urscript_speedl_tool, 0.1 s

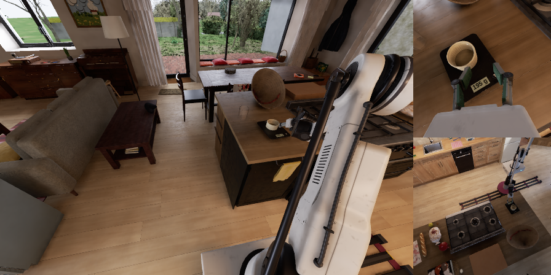R 560 604 793, 12 69 71, 99 0 -17, 53. Base. Head -10 42. Camera 694, 0 67 74, 100 0 0

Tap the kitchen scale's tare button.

speedl(in_tool([-0.023, 0.044, -0.005, -0.05, 0.00, 0.05]), a=5)
rq_move(213)
set_base([0.000, 0.000, 0.00])
set_head([0.00, 0.00])
